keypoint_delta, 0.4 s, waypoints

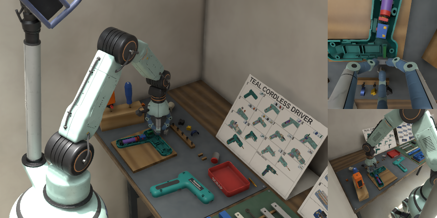R -24 1227 1516, -1 100 -2, -1 2 100, 25, tips 0 -18 146, 16 9 146, -22 12 146. Base. Camera 1263, 0 59 80, 100 0 0

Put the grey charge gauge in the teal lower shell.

R500500500500500487500500513t500490500i508505500m500500500 B500500500
